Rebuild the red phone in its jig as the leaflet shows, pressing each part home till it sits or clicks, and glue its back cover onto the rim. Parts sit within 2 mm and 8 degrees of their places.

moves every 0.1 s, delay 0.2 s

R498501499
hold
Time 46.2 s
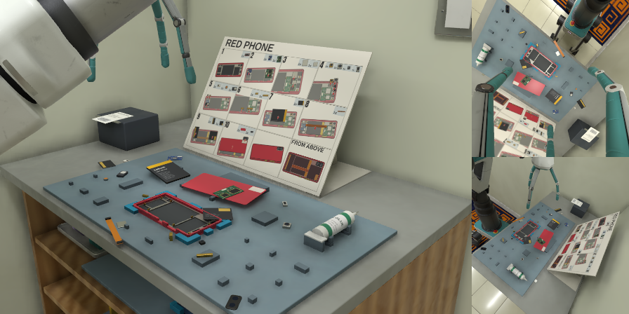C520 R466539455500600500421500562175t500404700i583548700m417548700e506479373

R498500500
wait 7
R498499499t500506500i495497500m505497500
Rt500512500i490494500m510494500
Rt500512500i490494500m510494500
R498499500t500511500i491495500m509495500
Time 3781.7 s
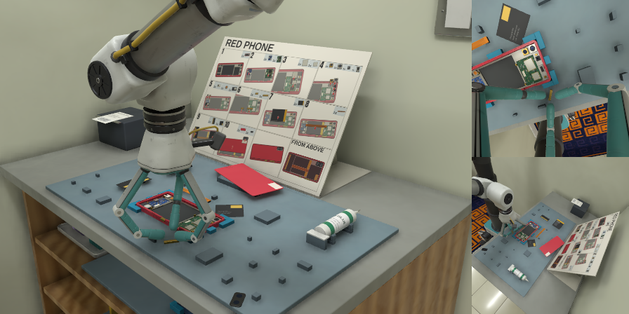C520 R477602418498600505494505400020t500484667i514508667m486508667e516480347

R499505500501485499500
R498508499
R498509500500496499500
hold
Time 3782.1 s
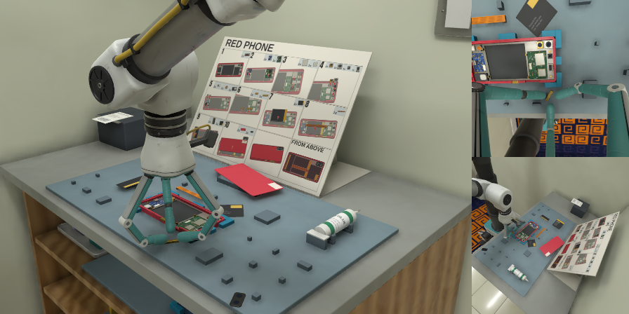C520 R477603418498600506523507403020t500484667i514508667m486508667e516479348

Rt500503500i498499500m502499500
Rt500505500i496498500m504497500
Rt500505500i496498500
Rt500505500i496498500m504498500
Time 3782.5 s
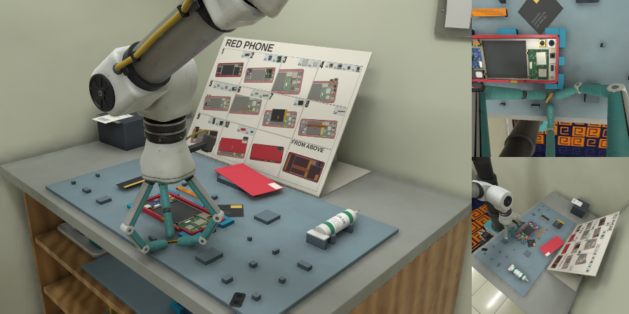C520 R477606418499600506526507404019t500485667i514508667m487508667e516480349

Rt500505500i496497500m504498500
Rt500505500i496497500m504498500
Rt500499500i496497500m500499500
Ri495497500m499500500
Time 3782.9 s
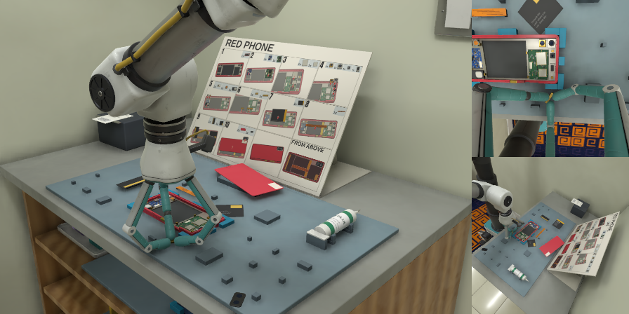C520 R477606418499600506526507404007t500491668i509506667m492505667e516480349

Ri495496499
Rt500502499i499499499m502499499
Rt500505497i498497497m505497497
Rt500506497i497497497m505497497
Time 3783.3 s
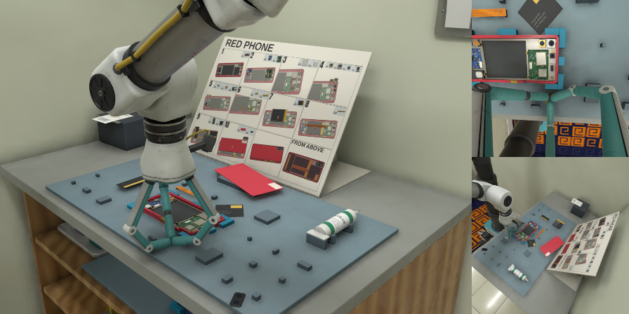C520 R477606418499600506526507404005t500490668i505504668m492505668e516480349

Rt500504498
Ri496497497
hold
hold
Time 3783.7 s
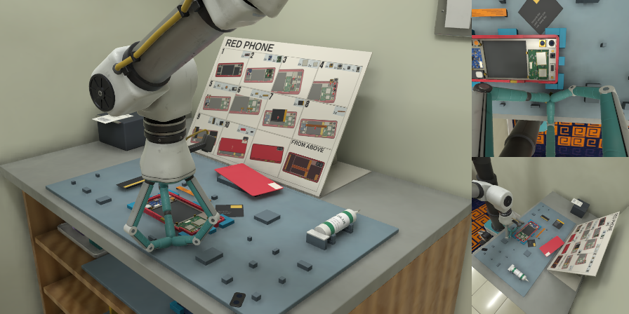C520 R477606418499600506526507404001t500492666i505504668m494504667e516480349

R498500499
R498498499
R499496500
R499493500
R499491500
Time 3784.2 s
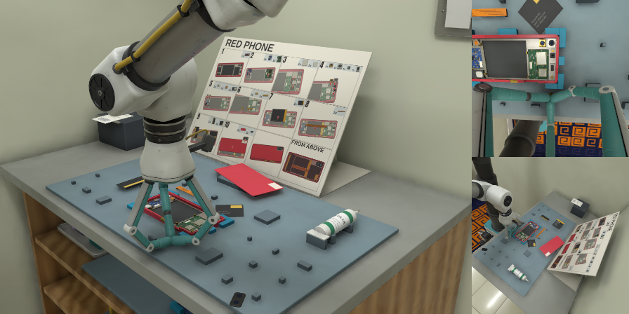C520 R477605418499600506526507404001t500492666i504504667m494504666e516480349

R498491499
R498492499
R498493500
hold
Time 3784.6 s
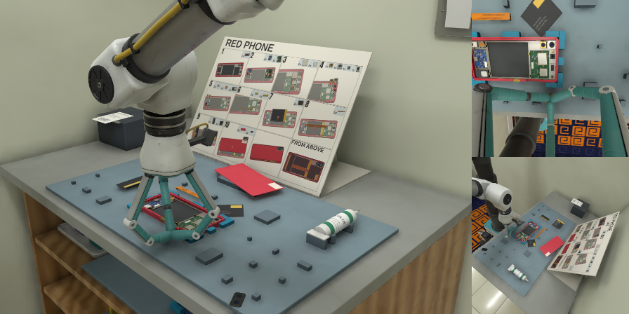C520 R477603418499600507526507404001t500492666i504504667m494504666e517479348

R498498500
hold
hold
R498501501500504500500
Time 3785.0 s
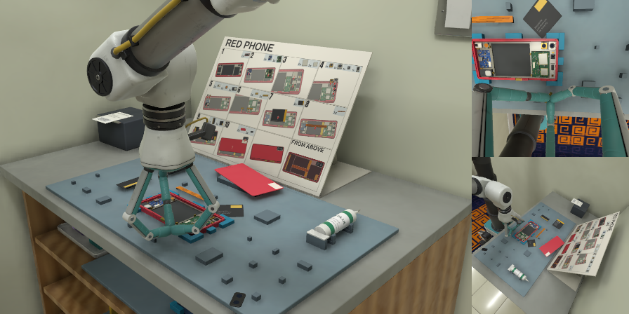C520 R477601418499600506526507404001t500492666i504504667m494504666e517478347

R498501503499510501500
R498500506499519501500
R498500509498527501500
R498500511498533501500
R498500512497535501500
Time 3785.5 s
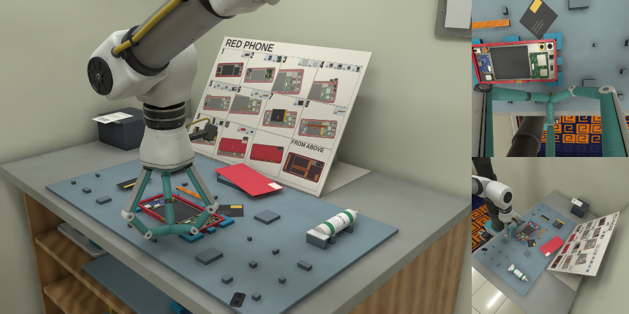C520 R477601419498600506517506402001t500492666i504504667m494504666e517478348

R498500513497537501500
R498500513497537500500
R497501512498536500500
R498500512498535500500
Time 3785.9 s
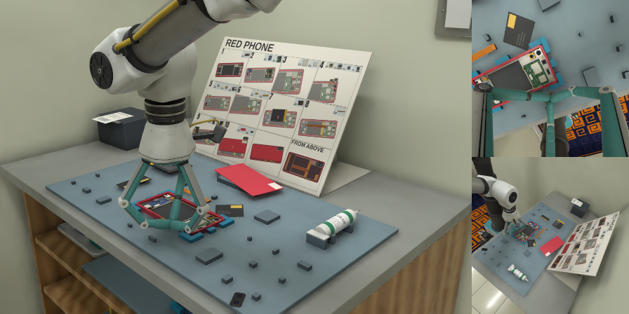C520 R477600423499600504478503402001t500492666i504504667m494504666e516481351

R498501510498531500500
R498501509498526500500e499504511
R498503506499517499500
R498505503500510499500
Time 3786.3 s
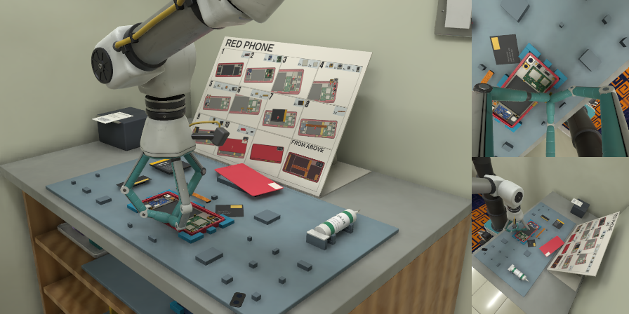C520 R477600427499600501441501419001t500492666i504504667m494504666e515485354

R498505501
R499504500500502500500
hold
hold
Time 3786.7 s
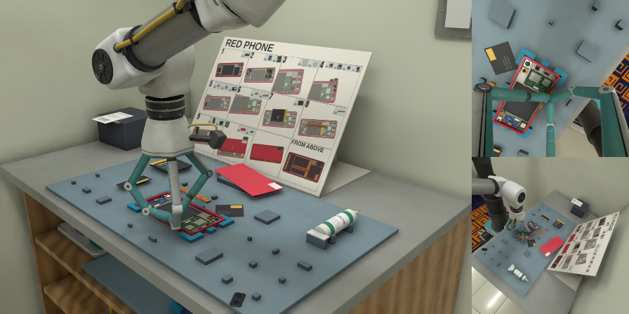C520 R476602428500600500429501429001t500492666i504504667m494504666e514486356

hold
R498500499
hold
hold
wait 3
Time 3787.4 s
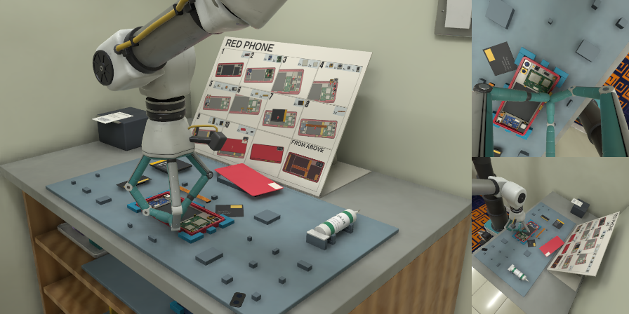C520 R476602428500600500429500430001t500492666i504504667m494504666e514486356

R498503500
R498506500
R498507500
R499507499
hold
Ri497497498
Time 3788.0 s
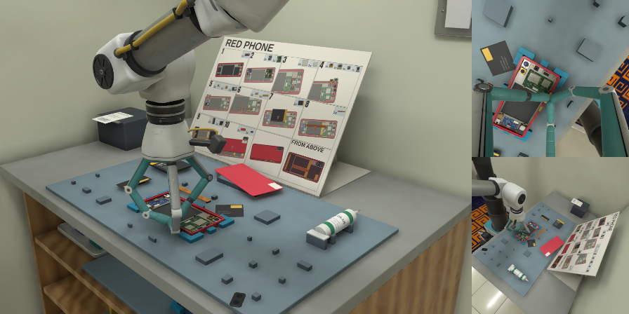C520 R476603428500600500429500430001t500492666i504504667m494504666e514487356

Rt500501499i499498498m501499499
Rt500498501i504501500m498501501
Rt500496501i506502500m495502501
Rt500495502i506503501
